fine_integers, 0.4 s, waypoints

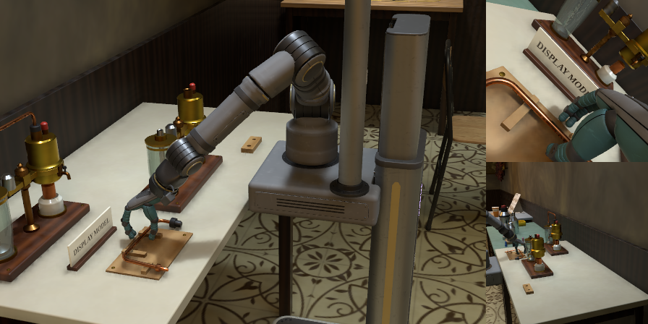R 361 379 25, 0 4 -100, 100 0 0, 33, tips 13 17 105, 20 61 105, 6 63 105. Base. Camera -230 1491 733, 28 -87 -40, -96 -29 -3
36084,37924,2491,-22004,-21993,-473,3278,1278,1701,10456,1997,6140,10530,553,6340,10516,0,0,0

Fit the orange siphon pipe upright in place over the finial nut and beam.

36111,37921,2080,-22002,-21993,-478,2785,1279,1970,10433,1997,5907,10481,555,5946,10506,-8,-7,-1
